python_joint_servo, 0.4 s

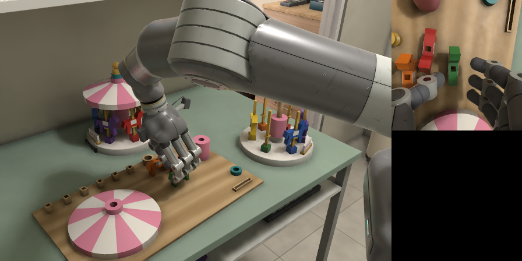R joints -28 68 -62 92 29 78 138, 588 -158 74, -21 -14 -97, -89 45 13, 38, tips 0 -32 176, 30 30 178, 0 30 178, -30 30 178. Torso joints 831. Base. Camera 273 569 635, 29 -82 -50, -94 -34 1
arm.servo_j([-0.495, 1.192, -1.089, 1.606, 0.506, 1.353, 2.411])
arm.gripper.move(0.038)
arm.move_thumb(0.000, -0.032, 0.176)
arm.move_index(0.030, 0.030, 0.178)
arm.move_middle(0.000, 0.030, 0.178)
arm.move_ring(-0.030, 0.030, 0.178)
torso.move(0.831)
base.move(0.000, 0.000, 0.000)

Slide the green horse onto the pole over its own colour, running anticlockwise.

arm.servo_j([-0.488, 1.220, -1.071, 1.602, 0.543, 1.324, 2.417])
arm.gripper.move(0.039)
